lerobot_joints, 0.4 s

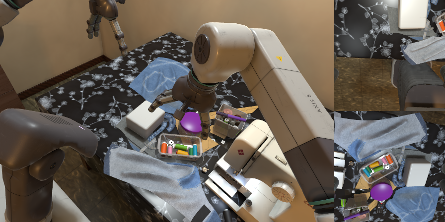R joints 161 33 -105 91 -44 91 135, 505 -47 368, 5 22 -98, -23 95 20, 126, tips 0 -75 146, 12 74 147, -12 74 147. L joints 167 44 -117 73 -58 115 -64, 571 296 408, 0 0 -100, 0 -100 0, 126, tips 0 75 145, 12 -74 147, -12 -74 147. Torso joints 87. Camera 190 -212 770, 57 37 -73, 63 -77 10
{"right_j1.pos": 161.1, "right_j2.pos": 33.3, "right_j3.pos": -104.9, "right_j4.pos": 90.6, "right_j5.pos": -44.2, "right_j6.pos": 91.5, "right_j7.pos": 134.6, "right_grip.pos": 100, "right_thumb_x.pos": 0.0, "right_thumb_y.pos": -74.9, "right_thumb_z.pos": 145.6, "right_index_x.pos": 11.5, "right_index_y.pos": 73.7, "right_index_z.pos": 146.7, "right_middle_x.pos": -11.5, "right_middle_y.pos": 73.7, "right_middle_z.pos": 146.7, "left_j1.pos": 166.8, "left_j2.pos": 44.5, "left_j3.pos": -116.6, "left_j4.pos": 72.6, "left_j5.pos": -57.6, "left_j6.pos": 115.4, "left_j7.pos": -63.6, "left_grip.pos": 100, "left_thumb_x.pos": 0.0, "left_thumb_y.pos": 75.1, "left_thumb_z.pos": 145.4, "left_index_x.pos": 11.5, "left_index_y.pos": -74.1, "left_index_z.pos": 146.5, "left_middle_x.pos": -11.5, "left_middle_y.pos": -74.1, "left_middle_z.pos": 146.5, "t1.pos": 87.4}

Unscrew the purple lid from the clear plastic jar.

{"right_j1.pos": 154.6, "right_j2.pos": 38.3, "right_j3.pos": -108.2, "right_j4.pos": 97.9, "right_j5.pos": -46.3, "right_j6.pos": 68.8, "right_j7.pos": 118.1, "right_grip.pos": 100, "right_thumb_x.pos": 0.0, "right_thumb_y.pos": -74.9, "right_thumb_z.pos": 145.6, "right_index_x.pos": 11.5, "right_index_y.pos": 73.6, "right_index_z.pos": 146.8, "right_middle_x.pos": -11.5, "right_middle_y.pos": 73.6, "right_middle_z.pos": 146.8, "left_j1.pos": 166.8, "left_j2.pos": 44.5, "left_j3.pos": -116.6, "left_j4.pos": 72.6, "left_j5.pos": -57.6, "left_j6.pos": 115.4, "left_j7.pos": -63.6, "left_grip.pos": 100, "left_thumb_x.pos": 0.0, "left_thumb_y.pos": 75.1, "left_thumb_z.pos": 145.4, "left_index_x.pos": 11.5, "left_index_y.pos": -74.1, "left_index_z.pos": 146.5, "left_middle_x.pos": -11.5, "left_middle_y.pos": -74.1, "left_middle_z.pos": 146.5, "t1.pos": 87.1}
